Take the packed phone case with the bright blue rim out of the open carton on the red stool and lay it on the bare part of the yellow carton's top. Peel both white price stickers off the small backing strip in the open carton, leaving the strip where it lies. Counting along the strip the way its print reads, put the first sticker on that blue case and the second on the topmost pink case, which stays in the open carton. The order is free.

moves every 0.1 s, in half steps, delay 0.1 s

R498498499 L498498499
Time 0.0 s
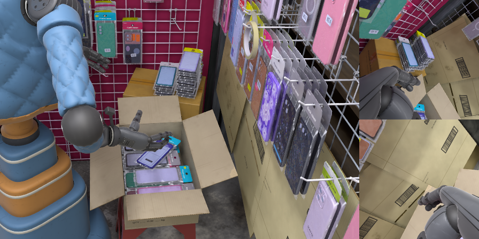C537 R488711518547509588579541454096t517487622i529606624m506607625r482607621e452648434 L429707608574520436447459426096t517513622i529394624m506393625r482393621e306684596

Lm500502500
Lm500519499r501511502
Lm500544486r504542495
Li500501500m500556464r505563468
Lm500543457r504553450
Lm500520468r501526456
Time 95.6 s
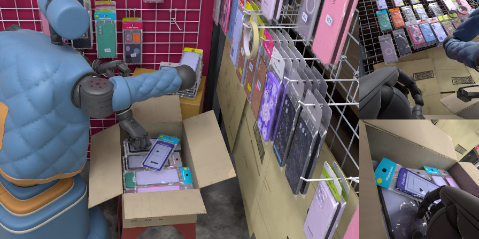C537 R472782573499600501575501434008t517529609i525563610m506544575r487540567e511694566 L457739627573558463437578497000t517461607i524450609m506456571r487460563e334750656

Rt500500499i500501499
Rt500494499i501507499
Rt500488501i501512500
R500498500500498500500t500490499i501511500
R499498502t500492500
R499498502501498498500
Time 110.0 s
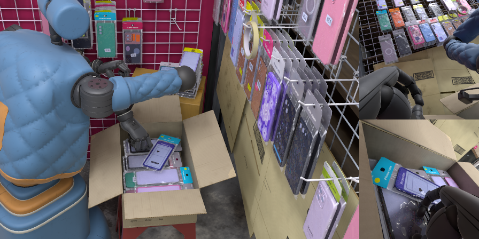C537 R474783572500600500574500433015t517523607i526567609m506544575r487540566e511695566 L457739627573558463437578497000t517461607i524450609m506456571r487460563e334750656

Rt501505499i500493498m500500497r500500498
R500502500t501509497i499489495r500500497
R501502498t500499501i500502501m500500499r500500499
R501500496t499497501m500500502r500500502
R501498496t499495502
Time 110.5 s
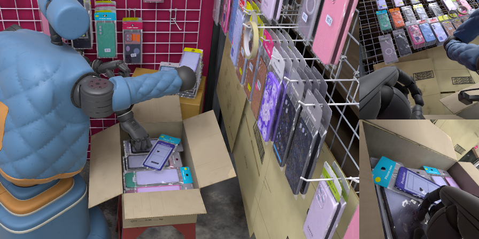C537 R474783572500600500574500433004t518531605i525559606m506544572r487540564e512695566 L457739627573558463437578497000t517461607i524450609m506456571r487460563e334750656

R503500497t499496502i500504501
Rt499497502i500503501
R501500496i500503501
Rt500498502
Rt500498502i500502501
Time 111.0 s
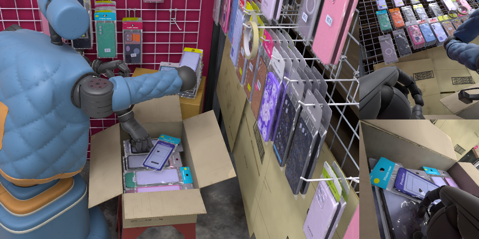C537 R474783572500600500574500433012t517526607i526566608m506544575r487540567e512695565 L457739627573557463437578497000t517461607i524450609m506456571r487460563e334750656

hold
R501502498t500498502i500501501
R501500498t500499502
R501494498
R499490498t500499502i500500501
R496490501i500499500
R495494503t500501499
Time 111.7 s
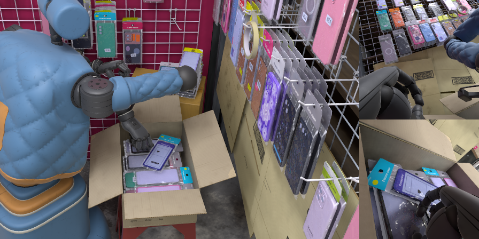C537 R474782572500600500574500433014t517525609i526568610m506544575r487540567e512694565 L457739627573558463437578497000t517461607i524450609m506456571r487460563e334750656

Ri500499499
hold
Rt500501499
hold
R496498501t500497500i500504500
R490498506499496498500t500496500
R485496509497492495500
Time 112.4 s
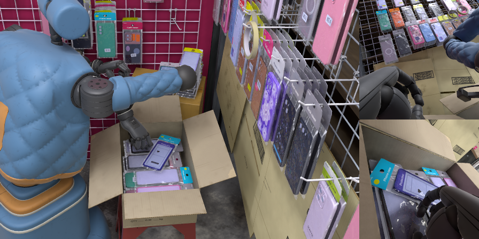C537 R473781573500600500575500433014t517525608i526568609m506544575r487540567e512694566 L457739627573558463437578497000t517461607i524450609m506456571r487460563e334750655

R485496511497492495500
R487498509497494495500
R493498504
R496498501
R498502499
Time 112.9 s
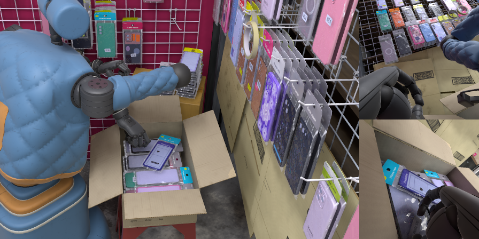C537 R471781575504600497578495438018t517523608i526570609m506544575r487540567e507695571 L457739627573558463437578497000t517461607i524450609m506456571r487460563e334750655

R501506498
R501508498
R501506498
R501504498503500503500
R501504498505500505500
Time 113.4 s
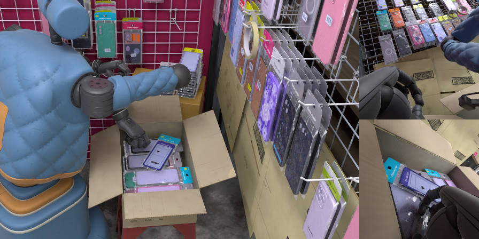C537 R470783575503600498578497438017t517523607i526570609m506544575r487540567e508696571 L457739627573557463437578497000t517461607i524450609m506456571r487460563e334750656

R501504498505500505500
R501504498503500505500
R501504498501500504500
Rt500499501
hold
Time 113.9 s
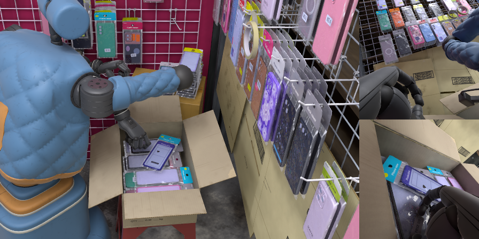C537 R471783575499600501578501438017t517523607i526570608m506544575r487540567e509696569 L457739627573557463437578497000t517461607i524450609m506456571r487460563e334750656

hold
Ri500501502
R498506499
R498508499
hold
R499510498t500499502
Ri500501503
hold
Ri500502503
R499512498
hold
Rt501502501i500498502
Rt500505501i499496501
Rt500505500
R498510499498500499500i500500501
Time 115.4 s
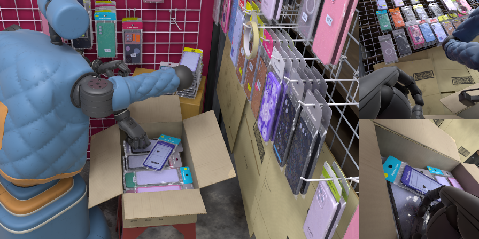C537 R471783575499600501578501438014t517525607i526567608m506544575r487540567e509696569 L457739627573558463437578497000t517461607i524450609m506456571r487460563e334750656

Rt500499500i500499500
Rt501500500i500498500m500500498r500500498
Rm500500497r500500497
Rt500500501
R499510498498500499500m500500497r500500497
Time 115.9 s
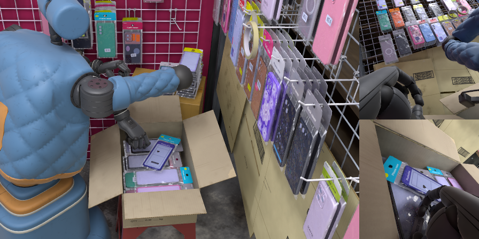C537 R471783575500600501578500438014t517525606i526567608m506544572r487540565e509696569 L457739627573558463437578497000t517461607i524450609m506456571r487460563e334750656

hold
hold
hold
R499508498498500499500
hold
R499508498497500497500
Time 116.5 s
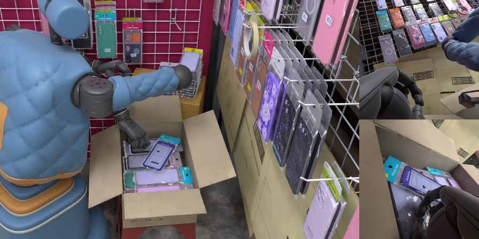C537 R471783575501600500578499438014t517525606i526567608m506544570r487540562e509696570 L457739627573557463437578497000t517461607i524450609m506456571r487460563e334750656

Re496518501
Re499520496
R499508498499500498500e499524496
R499508498497500497500e498520499
R499506498
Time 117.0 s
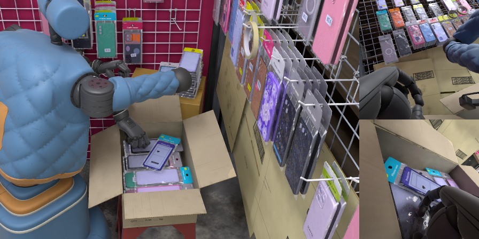C537 R471783575503600498578496438014t517525606i526568609m506544570r487540562e508699569 L457739627573558463437578497000t517461607i524450609m506456571r487460563e334750656

R499506498497500497500m500500499r500501499
hold
R499506498497500497500
hold
R499506498497500497500
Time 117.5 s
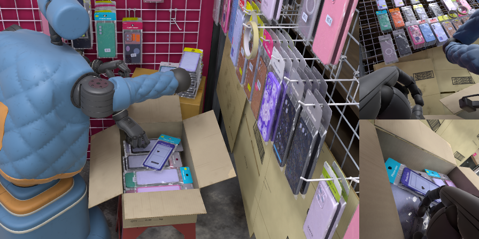C537 R471783575505600497578494438014t517525606i526568609m506544569r487541561e508700570 L457739627573557463437578497000t517461607i524450609m506456571r487460563e334750656

hold
R499506498497500497500
hold
R499506498497500497500
hold
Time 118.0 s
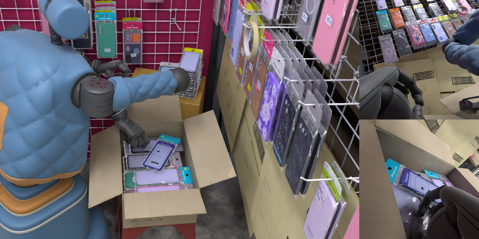C537 R470783575507600495578492438014t517526606i526568609m506544569r487541561e507700571 L457739627573557463437578497000t517461607i524450609m506456571r487460563e334750656

R499506498497500497500
hold
R501506498499500498500
hold
hold
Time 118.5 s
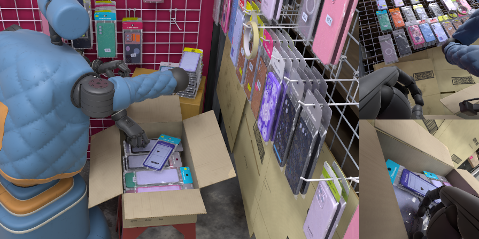C537 R470783575508599494578490438014t517526606i526568609m506544569r487541561e506700572 L457739627573557463437578497000t517461607i524450609m506456571r487460563e334750656

R499506498499500498500
R499506498497500497500
hold
R499506498497500497500
hold
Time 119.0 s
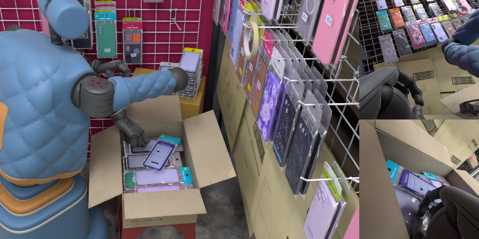C537 R470783575510599493578488438014t517526606i526568609m506544569r487541561e505701573 L457739627573557463437578497000t517461607i524450609m506456571r487460563e334750656

hold
R499506498499500498500
R499506498497500497500
R499506498497500497500
hold
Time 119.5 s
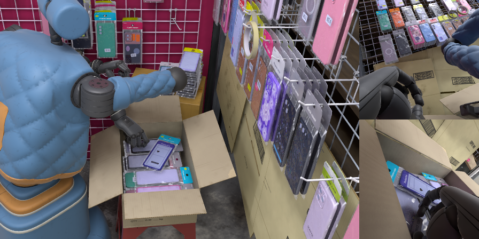C537 R470783575511599492578486438013t517526606i526568609m506544569r487541561e504701574 L457739627573557463437578497000t517461607i524450609m506456571r487460563e334750656

R499506498497502497500
hold
R499506498499500498500
R499506498499500498500
R499506498497500497500
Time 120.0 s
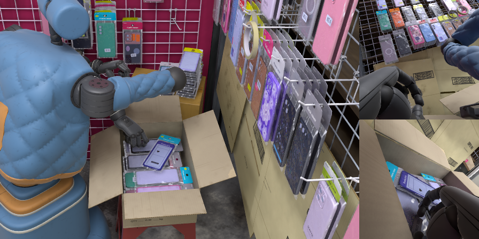C537 R470782575513599491577484438013t517526606i526568609m506544569r487541561e504701575 L457739627573557463437578497000t517461607i524450609m506456571r487460563e334750656

R499506498497500497500
R499508498497500497500
hold
R499506498499500498500
hold
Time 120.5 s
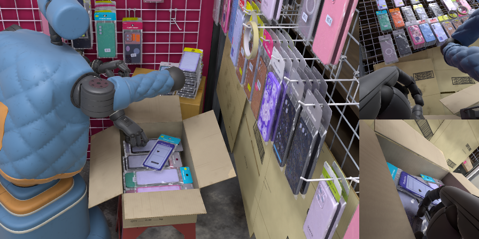C537 R470782575515598490577482438013t517526605i526568609m506544569r487541561e503702575 L457739627573557463437578497000t517461607i524450609m506456571r487460563e334750656

hold
hold
hold
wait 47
R499508498497500497500
hold
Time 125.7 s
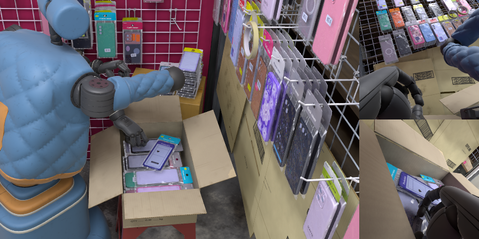C537 R470782575515598490577482438013t517526606i526568609m506544569r487541561e503702576 L457739627573557463437578497000t517461607i524450609m506456571r487460563e334750656

R499506498497500497500
hold
R499508498497500497500
hold
R499508498497500497500
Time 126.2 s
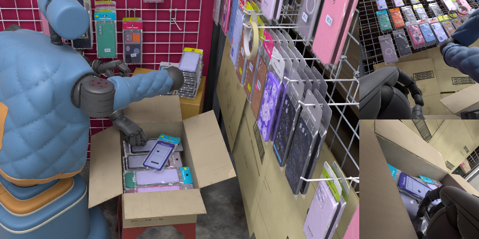C537 R470782575517598488576479439013t517526606i526567609m506544569r487541561e502702577 L457739627573557463437578497000t517461607i524450609m506456571r487460563e334750656

hold
R499508498497500497500t500500501i500497499
R499508498497500495500
R499508498
R499508498497500497500
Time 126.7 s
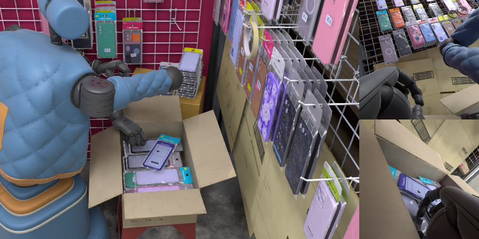C537 R470782575519597487576477439012t517527606i526567609m506544569r487541561e501703577 L457739627573557463437578497000t517461607i524450609m506456571r487460563e334750656

R499508498497500497500
R499508498497500497500
R499508498497500495500
R499508498497500495500
R499508498497500497500
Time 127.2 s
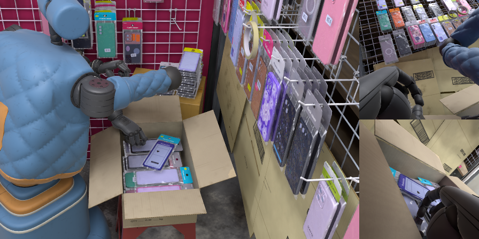C537 R470782575521597486576475439012t517527606i526567609m506544569r487541561e500703578 L457739627573557463437578497000t517461607i524450609m506456571r487460563e334750656

R499510498497500497500
hold
R499510496497500497500
hold
hold
hold
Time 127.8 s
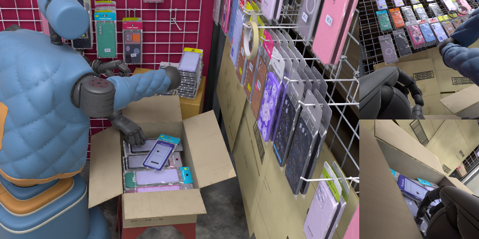C537 R470782575522597485575474440012t517527606i526567609m506544569r487541561e499703579 L457739627573557463437578497000t517461607i524450609m506456571r487460563e334750656

hold
hold
hold
hold
hold
hold
hold
hold
hold
hold
hold
hold
hold
hold
R501510498
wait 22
Rt501501501i500496499m500500499r500500499
R499512496500500500500m500500498r500500498
Rm500500498
